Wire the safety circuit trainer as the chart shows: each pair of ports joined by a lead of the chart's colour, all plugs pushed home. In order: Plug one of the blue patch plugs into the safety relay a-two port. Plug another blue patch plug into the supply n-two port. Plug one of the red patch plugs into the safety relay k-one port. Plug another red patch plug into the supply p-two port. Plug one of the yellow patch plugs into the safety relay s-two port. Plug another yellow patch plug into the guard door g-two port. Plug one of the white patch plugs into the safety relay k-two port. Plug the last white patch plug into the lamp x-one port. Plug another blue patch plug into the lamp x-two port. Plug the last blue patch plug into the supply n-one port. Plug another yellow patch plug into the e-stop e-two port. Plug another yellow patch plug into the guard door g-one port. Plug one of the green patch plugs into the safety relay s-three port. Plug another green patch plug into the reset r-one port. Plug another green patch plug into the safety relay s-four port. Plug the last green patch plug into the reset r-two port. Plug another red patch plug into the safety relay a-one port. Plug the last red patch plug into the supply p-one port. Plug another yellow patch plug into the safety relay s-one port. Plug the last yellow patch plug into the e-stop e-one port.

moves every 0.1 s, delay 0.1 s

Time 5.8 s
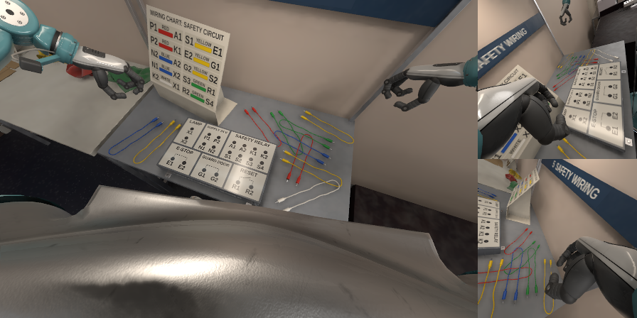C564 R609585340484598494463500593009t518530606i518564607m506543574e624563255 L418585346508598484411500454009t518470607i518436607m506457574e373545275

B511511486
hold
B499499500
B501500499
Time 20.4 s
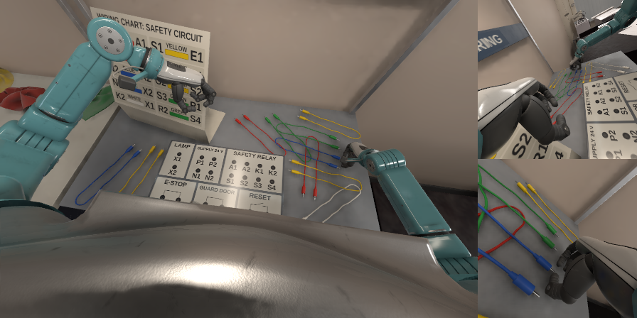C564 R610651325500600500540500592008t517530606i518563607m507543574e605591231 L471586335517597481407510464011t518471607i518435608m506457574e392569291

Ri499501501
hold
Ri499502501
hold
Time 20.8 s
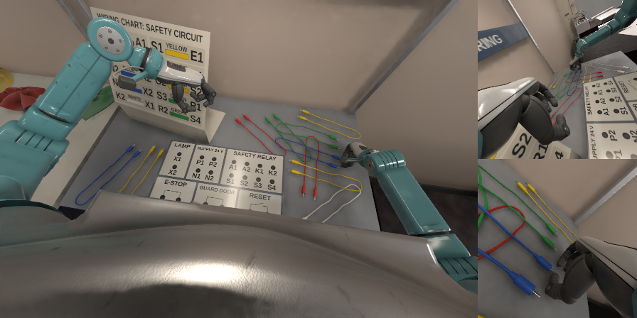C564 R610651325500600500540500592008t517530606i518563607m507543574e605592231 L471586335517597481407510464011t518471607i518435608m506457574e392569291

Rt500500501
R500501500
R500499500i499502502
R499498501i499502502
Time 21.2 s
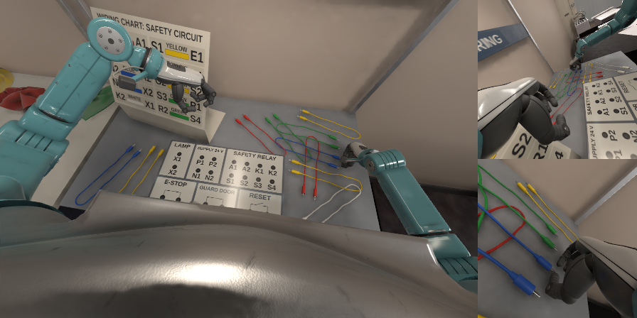C564 R610651325500600500540500592008t517530606i518564607m507543574e605592231 L471586335517597481407510464011t518471607i518435608m506457574e392569291

R496499502
R493500503
R490500504i500501500
R490501504
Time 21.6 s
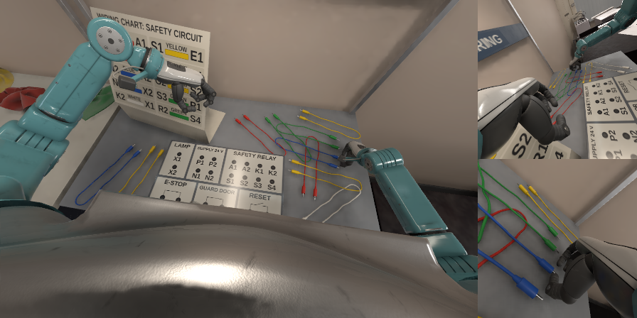C564 R608650326500600500540500592009t517530607i517565609m507543574e605592231 L471586335517597481407510464011t518471607i518435608m506457574e392569291

R492501504t500500499i500500499
R495501502
hold
Ri500499500
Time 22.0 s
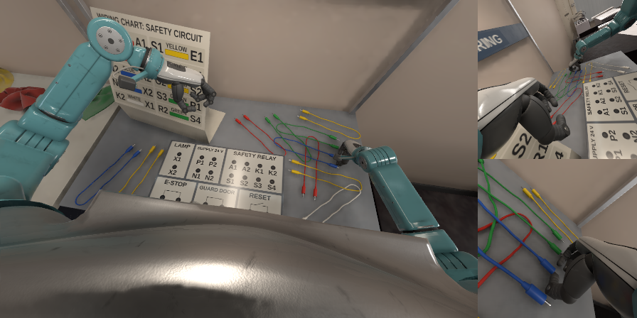C564 R605650327500600500540500592010t517530606i517565608m507543574e603593233 L471586335517597481407510464011t518471607i518435608m506457574e392569291

R500500500
hold
Ri500499500
hold
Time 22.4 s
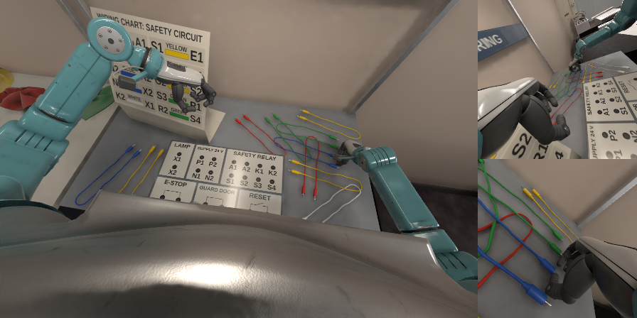C564 R605650327500600500540500592009t517530606i518565608m507543574e603593233 L471586335517597481407510464011t518471607i518435608m506457574e392569291

hold
R500501500t500504500i500496500
Ri500495500
Rt500504500
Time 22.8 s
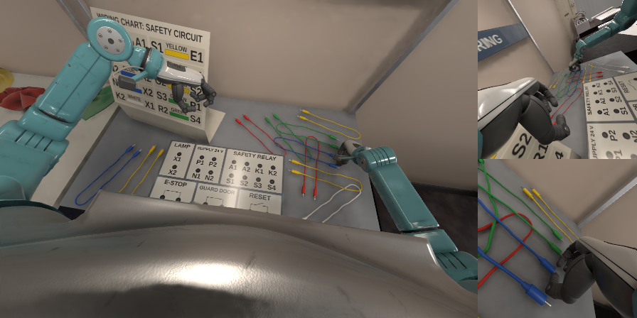C564 R605650327500600500540500592007t517531606i518562608m507543574e603593233 L471586335517597481407510464011t518471607i518435608m506457574e392569291

Rt500503500i500495500
Ri500495500
R500500500t500502500i500495500
R500495500t500502500i500495500
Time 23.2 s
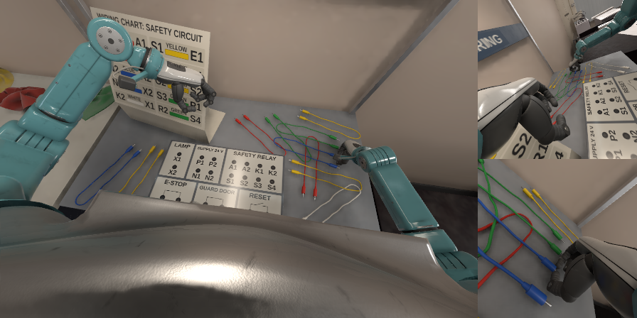C564 R605650327500600500540500592000t517535606i518556608m507543574e603593233 L471586335517597481407510464011t518471607i518435608m506457574e392569291

R500488500t501503500i501495500
R499479500t500503500
R496470501t500503500
R487462504t500504500
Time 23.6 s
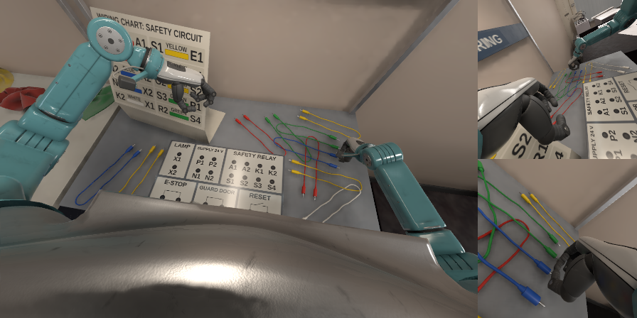C564 R605646327500600500540500592000t518537606i519552608m507543574e604592232 L471586335517597481407510464011t518471607i518435608m506457574e392569291

R477457507t500504500
R468456509t500505500
R463460509t500502498i500497498m500500499
R461463510t501504496i501494496m500500497
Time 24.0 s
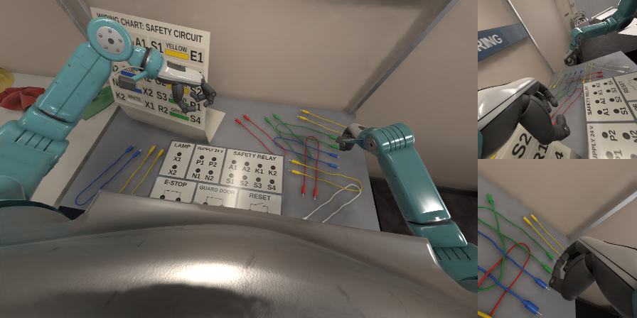C564 R594626330500600500540500592000t517541607i519552609m507543574e604592237 L471586335517597481407510464011t518471607i518435608m506457574e392569291

R459465511t501501498i501497498e486501533
R458466511m500500497
R458466511i500498499m500500497
R458466511i500498499m500500497
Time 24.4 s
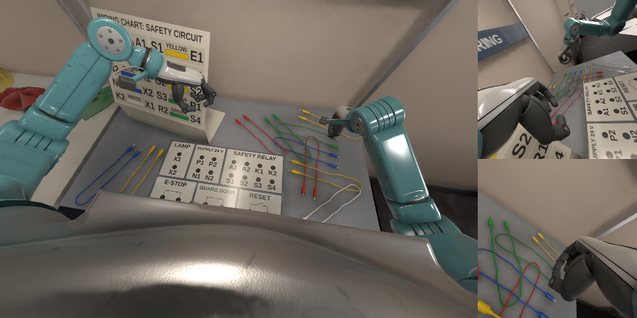C564 R576611335500600500540500592000t518540606i520551607m507543571e598593250 L471586335517597481407510464011t518471607i518435608m506457574e392569291

R459465511t500501499
R460463510i500499499
R463463509
R471465508500499500500e491477535
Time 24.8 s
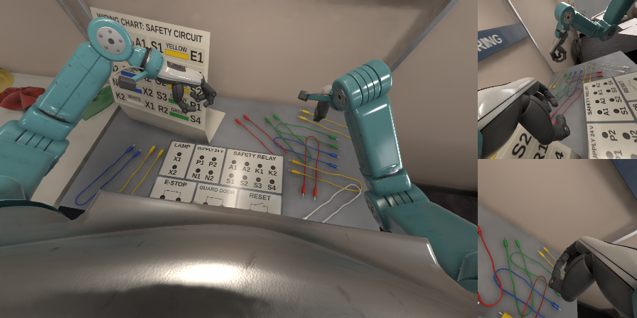C564 R559596339500600500540500592000t518539606i519551607m507543568e587590267 L471586335517597481407510464011t518471607i518435608m506457574e392569291

R480469505e525455534
R487472503e536446530
R494468501e531441525
R499457499499500501500e527436521
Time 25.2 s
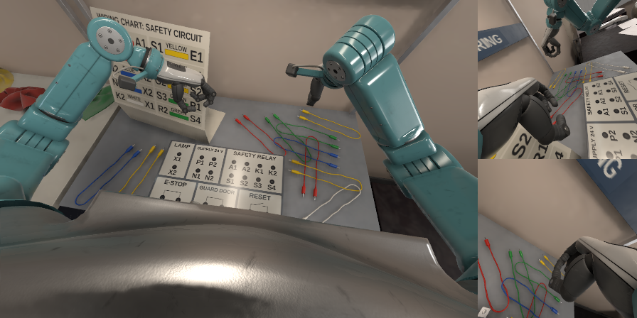C564 R550582341501600501540499592000t517539606i519551607m507543568e591574282 L471586335517597481407510464011t518471607i518435608m506457574e392569291

R505448497e524434515
R509446496e520438508
R510445496e515443503
R509445496e511446500
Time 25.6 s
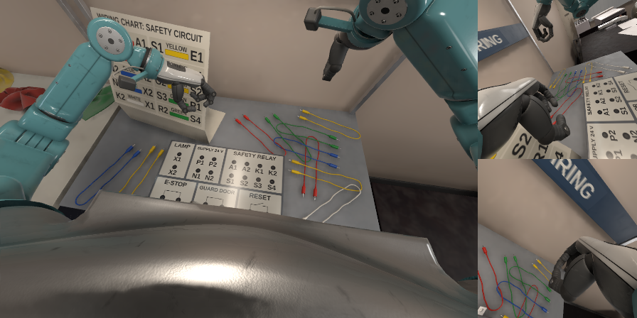C564 R553561340501600501540499592000t517539606i519551607m507543568e601547289 L471586335517597481407510464011t518471607i518435608m506457574e392569291

R509446496e509447496
R509446496e507447492
R509445496e504446489 Le500498500
R508445496e501447486
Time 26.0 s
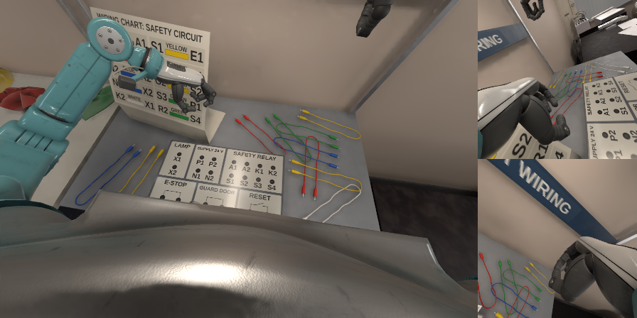C564 R557538338500600500540500592000t517539606i519551607m507543568e605525287 L471586335517597481407510464011t518471607i518435608m506457574e392569291

R507446497e498450484
R506445498e494451482
R505449498e491455482
R504455498e490462483
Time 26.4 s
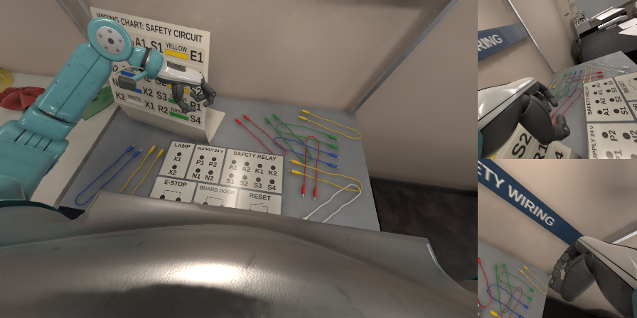C564 R560514337500600500540500592000t517539606i519551607m507543568e604502280 L471586335517597481407510464011t518471607i518435608m506457574e392569291

R503464498e490469486
R501472499e490476488
R501481500e492483491
R501491500e496490494
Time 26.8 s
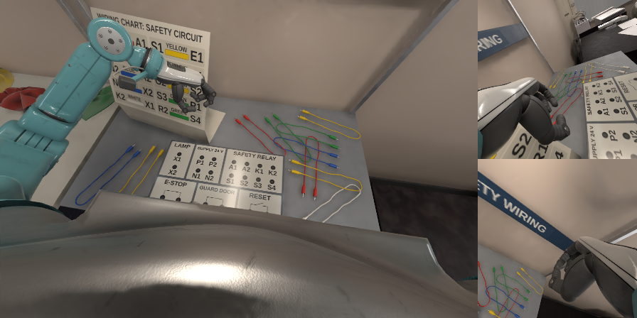C564 R560500336500600500540500592000t517539606i519551607m507543568e600489274 L471586335517597481407510464011t518471607i518435608m506457574e392569291

R500497500e499495496
hold
hold
hold
R504513500t500500499i500500499e508501494
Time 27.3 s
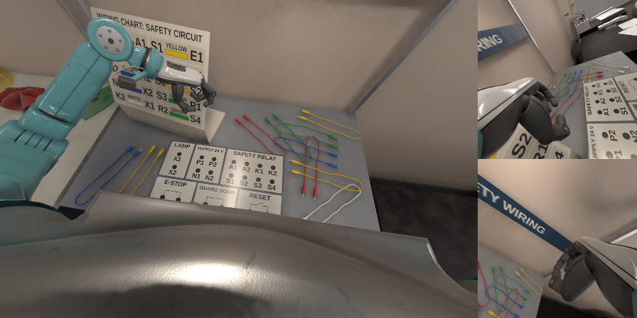C564 R561498336500600500540500592000t517539606i519551607m507543568e599486272 L471586335517597481407510464011t518471607i518435608m506457574e392569291

R509527498t500496500i499506500m500500502e517507491
R513539497t500491501i499512501m500499504e524517492
R516547497t500490502i498513501e526523493
R516550497m500500503e526525492
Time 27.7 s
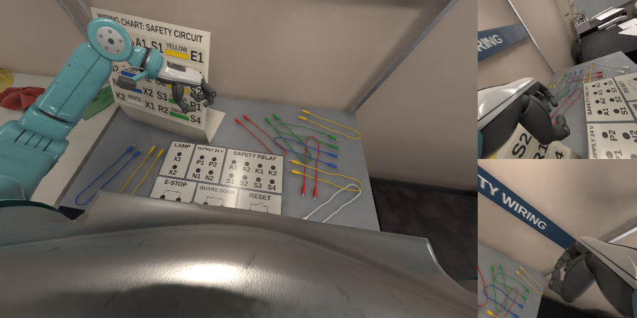C564 R564508336500600500540500592000t517536606i519556607m507543570e605489270 L471586335517597481407510464011t518471607i518435608m506457574e392569292

R516551497t500497500m499501503e524526492
R516551497i500501500e522526492
R516551497500499500500i500499500e521529492
R516550497
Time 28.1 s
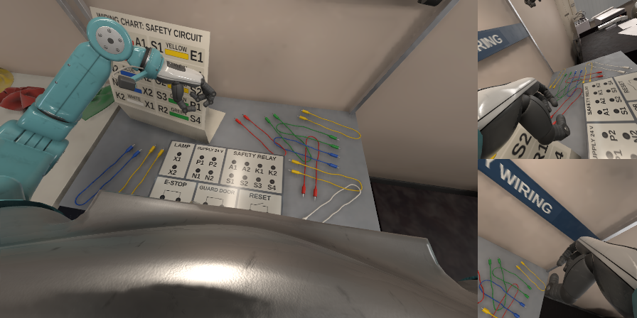C564 R571530334500600500540500592010t517529607i517565608m506543574e616500266 L471586335517597481407510464011t518471607i518435608m506457574e392569291

R516550497
R516550496
R516551496
R516551497
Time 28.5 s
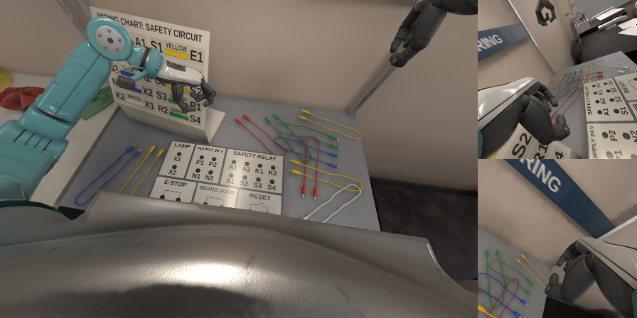C564 R577551333500600500539499592010t517529606i517565608m506543574e623512262 L471586335517597481407510464011t518471607i518435608m506457574e392569291

R516551497500499500500e511522487
R516550496e510519486
R516550496e508519489
R516551497e506520490
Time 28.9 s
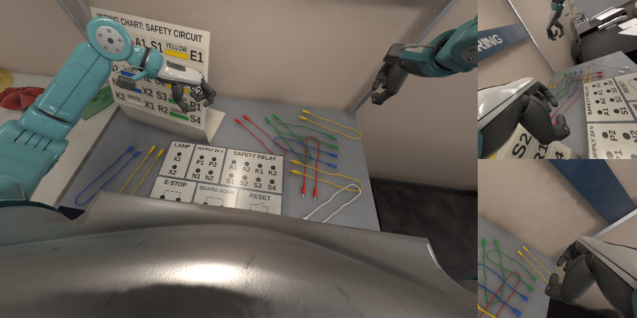C564 R584573332500600500538500593010t517529606i517565608m506543574e628522257 L471586335517597481407510464011t518471607i518435608m506457574e392569291

R516551497e505520491
R516550497e504519492
R516551496500499500500e502517495
R516551497e501516497
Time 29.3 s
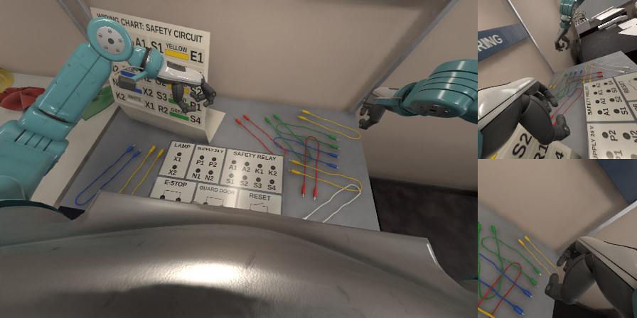C564 R591595330500600500538500593010t517529606i517565608m506543574e630531254 L471586335517597481407510464011t518471607i518435608m506457574e392569291

R516550497e500516499
R515550497e499516501
R515551496e498518502
R515551497e496519505
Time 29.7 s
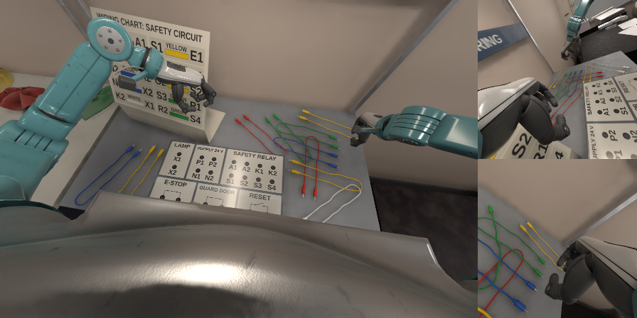C564 R598617329500600500537500593010t517529606i517565608m506543574e630537253 L471586335517597481407510464011t518471607i518435608m506457574e392569291

R514549497e495518507
R511538498501499501500
R507525499
R503512499500500500500
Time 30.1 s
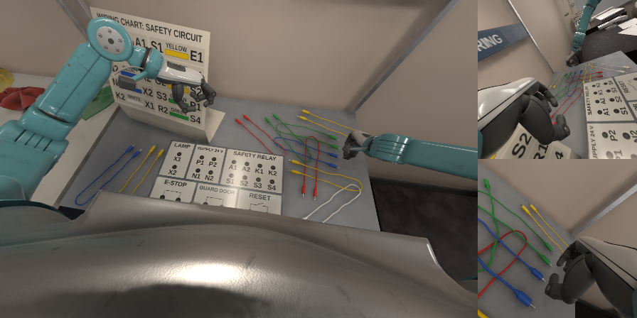C564 R604637328500600500536500593010t517529606i517565608m506543574e628545256 L471586335517597481407510464011t518471607i518435608m506457574e392569291

R500504500
R500501500
hold
hold
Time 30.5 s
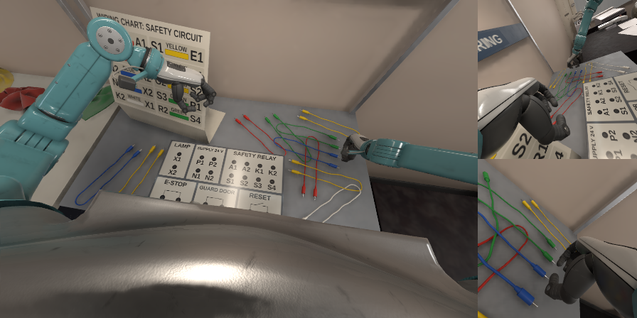C564 R604640327500600500536500593010t517529606i517565608m506543574e627547256 L471586335517597481407510464011t518471607i518435608m506457574e392569291

hold
R503505499
R505512498500501500500
R505516497500502500500
R503517498501502500500
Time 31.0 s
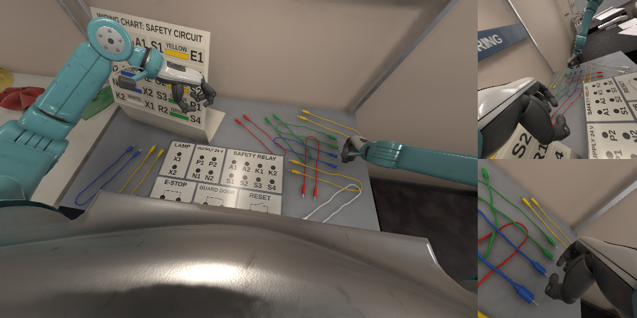C564 R605643327500600500537500593010t517529606i517565608m506543574e627548256 L471586335517597481407510464011t518471607i518435608m506457574e392569291

R500516500
R496514501
R492508503
R489503505
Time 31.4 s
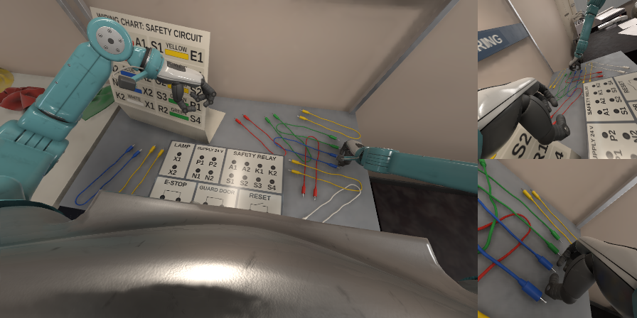C564 R606649327500600501538500592010t517529606i517565608m506543574e625552258 L471586335517597481407510464011t518471607i518435608m506457574e392569291

R490501504
R494501503
R497500502
hold
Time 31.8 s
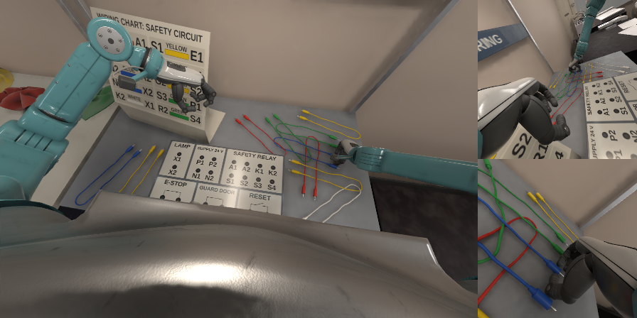C564 R602650328500600501538499592009t517529606i518565608m506543574e624554260 L471586335517597481407510464011t518471607i518435608m506457574e392569291

hold
hold
hold
hold
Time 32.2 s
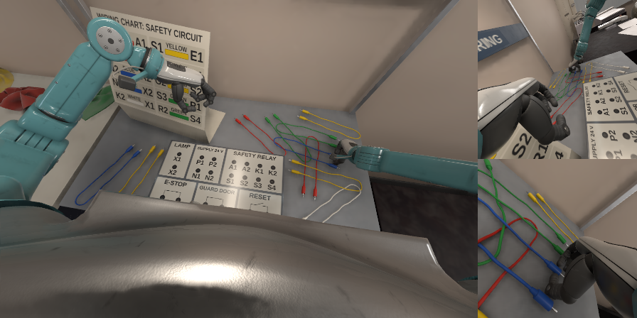C564 R602650329500600501538499592009t517529606i518565608m506543574e623554260 L471586335517597481407510464011t518471607i518435608m506457574e392569291

hold
hold
R500501500t500503500i500496500
Rt500505500i501495500
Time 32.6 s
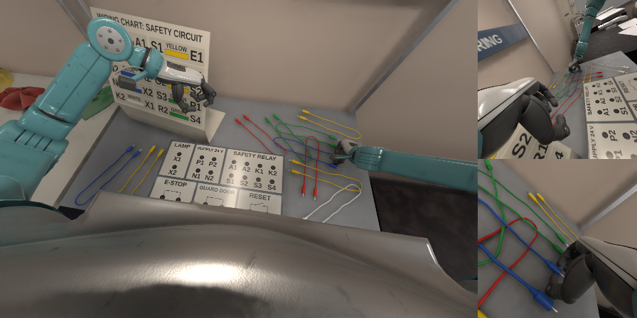C564 R602650329500600501538499592009t517529606i518565608m506543574e623554260 L471586335517597481407510464011t518471607i518435608m506457574e392569291

Ri501495500
R500501499i501495500
Rt500502500i500495500
Rt500498499i500499499
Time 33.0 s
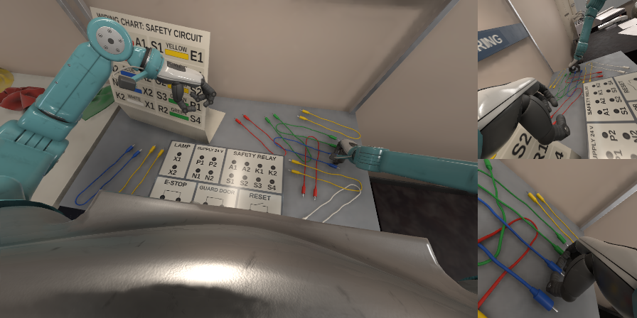C564 R602650329500600501538499592003t517534607i519560608m506543574e623554260 L471586335517597481407510464011t518471607i518435608m506457574e392569291

R500496500t500501498i500498498m500500498e501494502
R500489500t501504497i501496497m500500497
R499478501t501506497i501495497
R496470501t501506498i501494498m500500497
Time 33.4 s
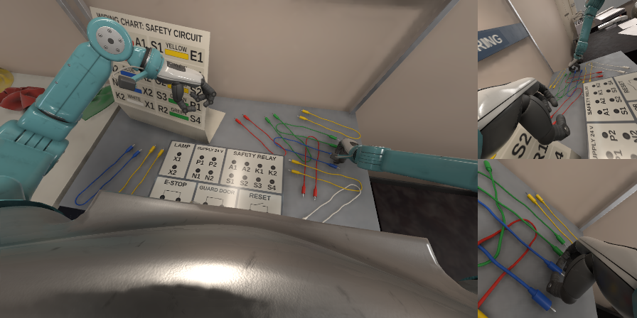C564 R602648328500600501538499592002t517533605i519558607m506543573e624552260 L471586335517597481407510464011t518471607i518435608m506457574e392569291

R488461503i501494498m500500497
R478456506m500500497
R470457508t501506497i501493497m500500497e499483509
R465460509t501507497m500500497e495485516
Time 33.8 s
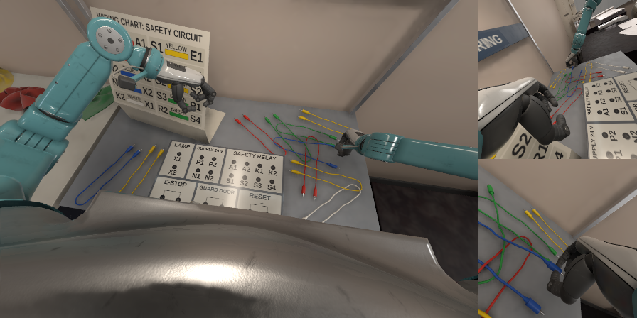C564 R596633330500600501538499592001t518534606i519557607m506544569e626545259 L471586335517597481407510464011t518471607i518435608m506457574e392569291

R462463510499500500500e491487521
R461464511m500500497e488489524
R459465511e485490526
R459465510e483488527
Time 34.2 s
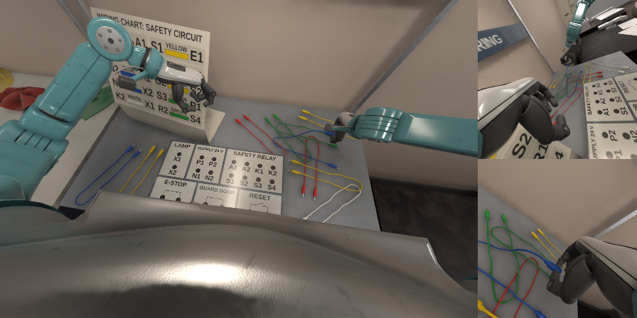C564 R581616334500600501538500592001t518534606i519557607m506544566e623539267 L471586335517597481407510464011t518471607i518435608m506457574e392569291

R459465510m500501498e480487528
R460465510e479486527
R462463510500500501500e478483525
R466460509e480481521
